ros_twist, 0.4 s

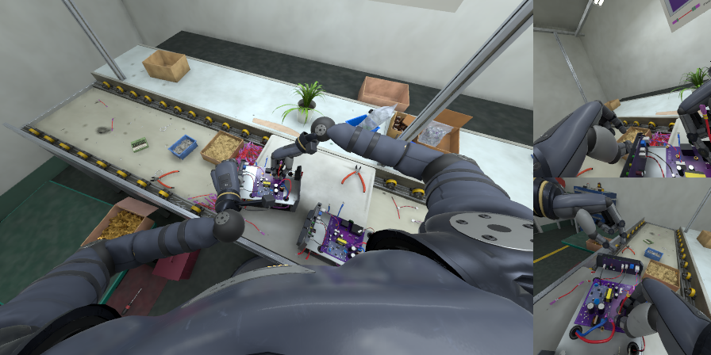R 429 -134 171, -39 21 -90, 53 85 -4, 0, tips 14 39 124, 17 55 125, 7 45 63, -10 43 56, -22 42 51. L 441 4 247, 61 -22 -76, -79 -16 -59, 5, tips 15 -32 125, 16 -61 125, 6 -44 74, -10 -40 66, -22 -39 59. Base. Head -13 60. Camera 115 -15 730, 49 -11 -86, -23 -97 0

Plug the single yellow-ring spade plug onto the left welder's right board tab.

right_twist: {linear: {x: 0.000, y: 0.001, z: 0.004}, angular: {x: 0.00, y: 0.00, z: 0.00}}
right_gripper: {position: 0.001}
right_thumb: {thumb_x: 0.000, thumb_y: -0.007, thumb_z: 0.001}
right_index: {index_x: -0.003, index_y: 0.006, index_z: -0.001}
right_middle: {middle_x: 0.000, middle_y: 0.000, middle_z: 0.000}
right_ring: {ring_x: 0.000, ring_y: 0.000, ring_z: 0.000}
right_little: {little_x: 0.000, little_y: 0.000, little_z: 0.000}
left_twist: {linear: {x: 0.000, y: 0.000, z: 0.000}, angular: {x: 0.00, y: 0.00, z: 0.00}}
left_gripper: {position: 0.005}
left_thumb: {thumb_x: 0.000, thumb_y: 0.000, thumb_z: 0.000}
left_index: {index_x: 0.000, index_y: 0.000, index_z: 0.000}
left_middle: {middle_x: 0.000, middle_y: 0.000, middle_z: 0.000}
left_ring: {ring_x: 0.000, ring_y: 0.000, ring_z: 0.000}
left_little: {little_x: 0.000, little_y: 0.000, little_z: 0.000}
cmd_vel: {linear: {x: 0.000, y: 0.000}, angular: {z: 0.000}}
head: {pan: 0.00, tilt: 0.00}
